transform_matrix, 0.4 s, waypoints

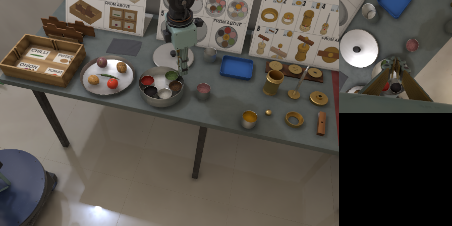R 851 483 107, 8 4 -100, 51 -86 0, 4. Base. Camera 997 -366 955, -14 59 -80, 97 24 1
matrix: 0.858 0.508 0.076 0.851 0.506 -0.861 0.043 0.483 0.087 0.002 -0.996 0.107; gripper: 0.004
base: 0.000 0.000 0.000

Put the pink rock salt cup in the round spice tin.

matrix: 0.888 0.460 0.008 0.935 0.460 -0.888 0.006 0.465 0.010 -0.001 -1.000 0.103; gripper: 0.007
base: 0.000 0.000 0.001
